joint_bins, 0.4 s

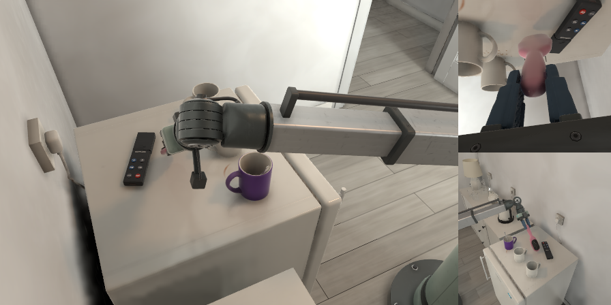R joints 15 102 207 213 -40 -89 70, 918 -380 1031, 0 -66 -75, 100 1 0, 27. Camera 1047 181 1563, -28 -65 -71, -92 40 -1

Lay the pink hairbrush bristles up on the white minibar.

120 116 122 122 120 133 144 1
